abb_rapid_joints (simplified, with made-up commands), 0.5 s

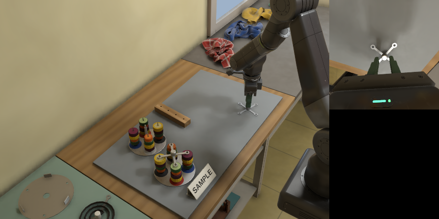R joints 23 44 94 0 42 -51, 464 -245 50, 0 0 -100, 46 -89 0, 30. Torso joints 449. Base. Camera -3 862 983, 50 -59 -63, -79 -60 -6
MoveAbsJ [23.4,44.3,94.0,0.4,41.6,-50.9], v10, fine, tool0;
g_MoveTo 29.8;
Set_torso [449.3];
Set_base [0.0,0.0,0.0];

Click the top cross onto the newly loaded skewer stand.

MoveAbsJ [23.5,46.3,94.0,0.4,39.5,-51.1], v20, fine, tool0;
